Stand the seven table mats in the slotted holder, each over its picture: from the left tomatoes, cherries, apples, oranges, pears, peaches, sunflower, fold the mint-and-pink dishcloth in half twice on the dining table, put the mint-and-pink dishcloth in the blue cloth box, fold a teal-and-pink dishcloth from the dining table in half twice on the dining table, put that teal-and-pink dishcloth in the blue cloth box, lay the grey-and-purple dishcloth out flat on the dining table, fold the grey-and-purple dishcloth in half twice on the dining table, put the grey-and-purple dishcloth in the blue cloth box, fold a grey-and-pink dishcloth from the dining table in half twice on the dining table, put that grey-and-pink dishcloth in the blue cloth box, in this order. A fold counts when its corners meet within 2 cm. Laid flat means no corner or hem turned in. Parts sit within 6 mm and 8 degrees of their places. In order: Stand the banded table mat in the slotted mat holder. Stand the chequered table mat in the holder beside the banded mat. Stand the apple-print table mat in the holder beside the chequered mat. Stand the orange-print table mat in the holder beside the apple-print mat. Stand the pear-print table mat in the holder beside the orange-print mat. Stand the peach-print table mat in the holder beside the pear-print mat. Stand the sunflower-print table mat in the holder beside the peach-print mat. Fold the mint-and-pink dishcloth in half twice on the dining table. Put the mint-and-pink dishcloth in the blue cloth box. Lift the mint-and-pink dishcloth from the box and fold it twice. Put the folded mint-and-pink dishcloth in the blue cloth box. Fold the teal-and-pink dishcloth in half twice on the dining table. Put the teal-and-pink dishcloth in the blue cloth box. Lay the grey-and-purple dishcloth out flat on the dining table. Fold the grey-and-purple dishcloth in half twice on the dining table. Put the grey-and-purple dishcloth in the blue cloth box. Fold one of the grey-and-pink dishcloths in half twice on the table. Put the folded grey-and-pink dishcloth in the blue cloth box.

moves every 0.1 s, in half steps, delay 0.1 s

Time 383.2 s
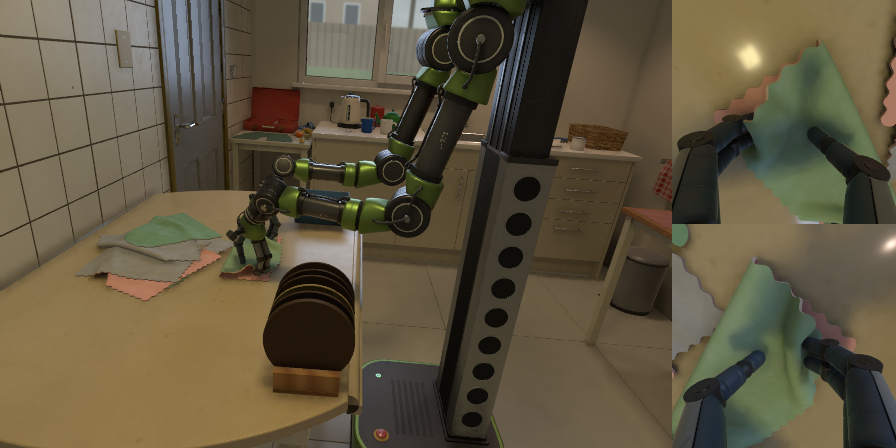C521 R448637561496600496575505566039t500472645i512527647m488528646e550577580 L448637513495600503422494563049t500532645i512468646m488464646e548579477

R513500510t500499500i500501500 L511498489500488500500t500502501i500499501m500504501
R511498509 L509498489500490500500i500495501
R511498509 L509498489500490500500t500511502m500495501
R511498509 L509500489500490500500i500497500
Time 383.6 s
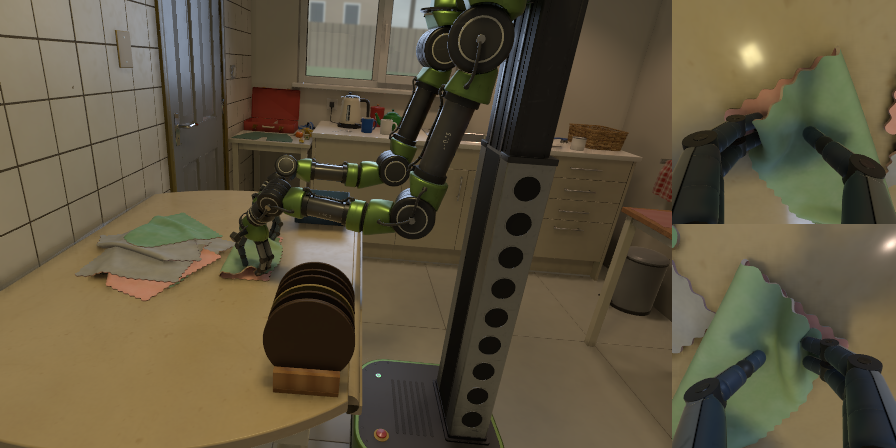C521 R450637563496600496575505566039t500471645i512527647m488528646e552578580 L450637511496600503418494557046t500532646i512468646m488469647e551579476

R509500509 L511500489500490500500m500497500
R507500507 L511500491500492500500
R505498505 L509500491
R506498503
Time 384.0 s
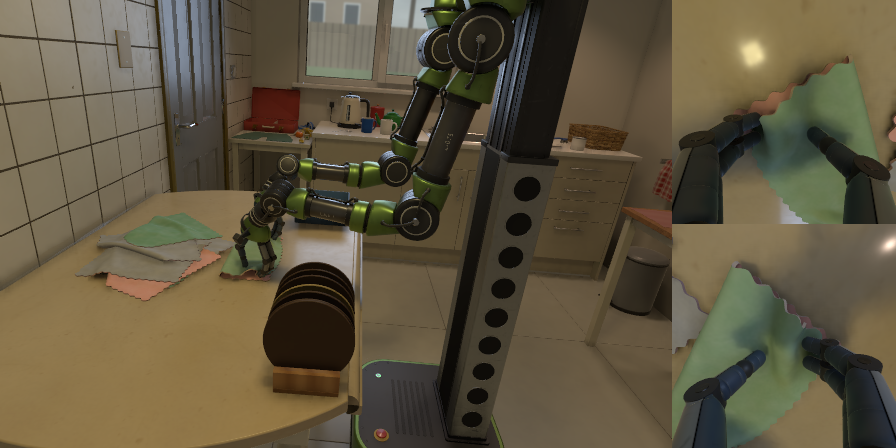C521 R451637564496600496575505566039t500471645i512528647m488528646e553578581 L452637509496600503415495553049t500534645i512467646m488467647e553579476

hold
L502498500m500498500
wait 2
L500500500498500498500
L500502500497500496500
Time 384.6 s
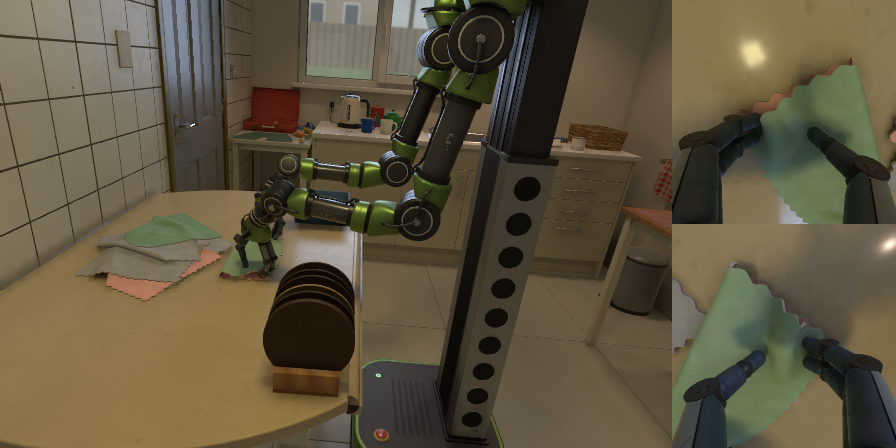C521 R451637564496600496575505566039t500471645i512528647m488528646e554578581 L452637509496600503415495553050t500534645i512467646m488467646e553579476

L500502502497500496500
hold
hold
hold
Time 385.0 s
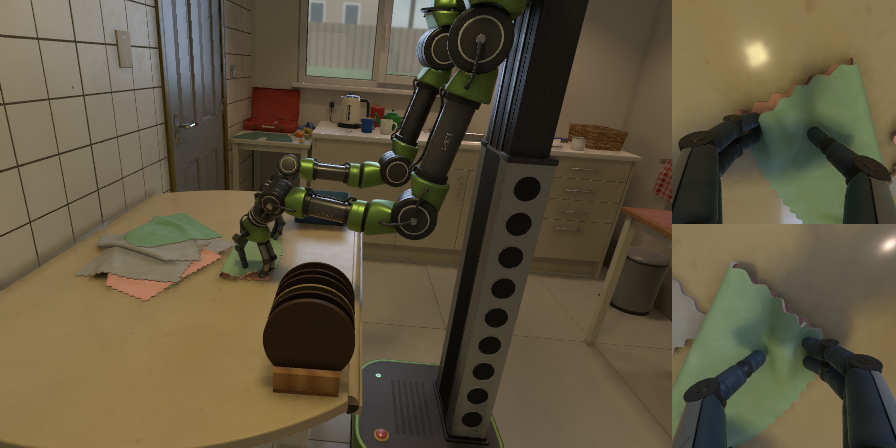C521 R451637564496600496575505566039t500471645i512528647m488528646e553578581 L451637509498600501415498553050t500534645i512467646m488466646e551579476

L502498496500506500500t500506500i500493500m500494500
L503498492500512500500i500492500m500493500
L503500490500516500500i500492500m500492500
L505500493500516500500i500497500
L505500495500512500500i500501500
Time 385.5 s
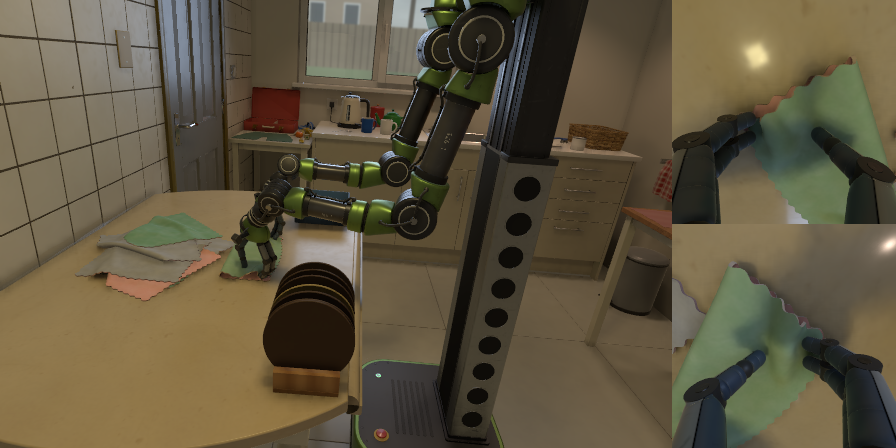C521 R451637564496600496575505566039t500471645i512528647m488528646e553578581 L452637508498600501419498559063t500540645i512460646m488460646e551579476

L505498495500508500500m500501500
Lt500496500i500503500m500503500
Lt500491499i500506500m500507500
Lt500487498i500509499m500510499
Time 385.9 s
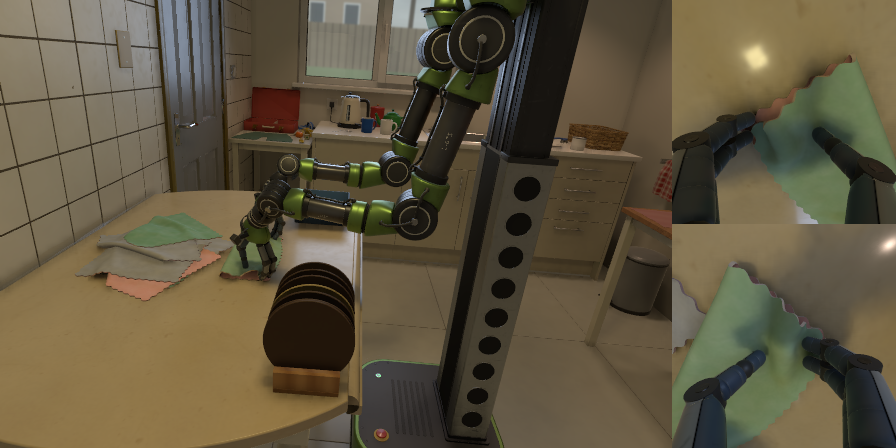C521 R451637564496600496575505566039t500471645i512528647m488528646e553578581 L452637507498600501422498562060t500538645i512462646m488460646e551579476

hold
Lt500495500i500505500m500506500
Lt500498501i500503500m500504500
Lt500500501
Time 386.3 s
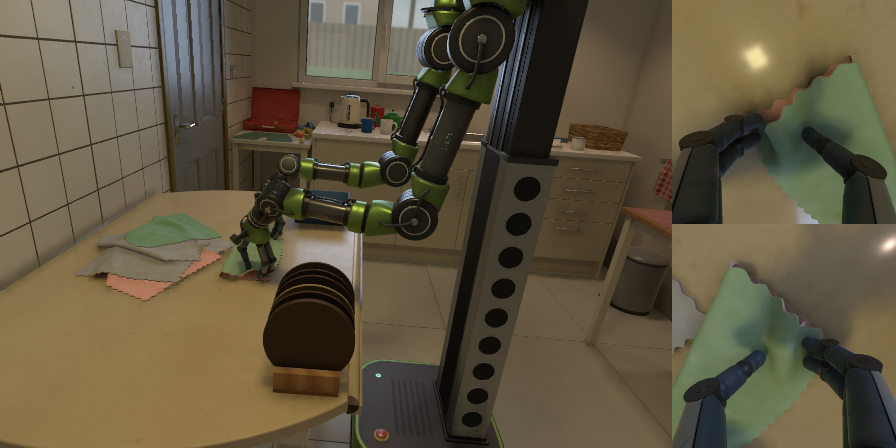C521 R451637564496600496575505566039t500471645i512528647m488528646e553578581 L452637507498600501422498562040t500527644i512470646m488469646e551579476

hold
Li500501500
L502494500503500504500t500501501i500500501m500500501
L504490498507500511500t500505501i500498501m500498501
L506486497510500515500t500506501i500496501m500497501
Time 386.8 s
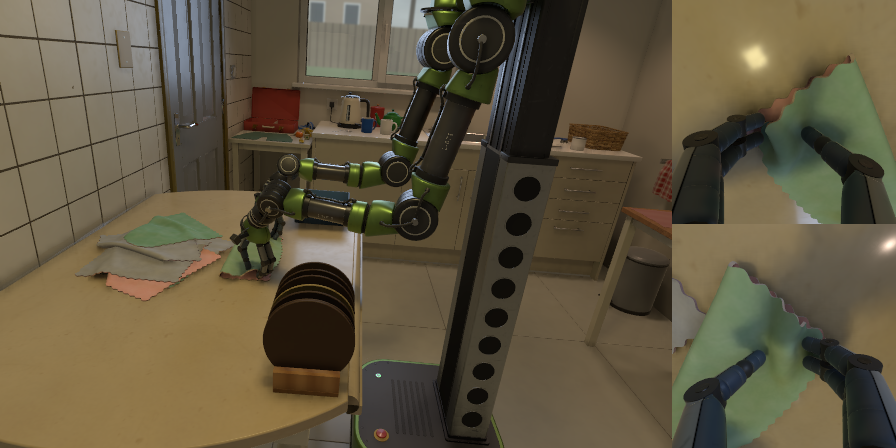C521 R451637564496600496575505566039t500471645i512528647m488528646e553578581 L452637507496600503422495562041t500529645i512470647m488470647e552579475

L506484497512500516500t500505500m500497500
Lt500503500
L502492498
L502498500502500502500
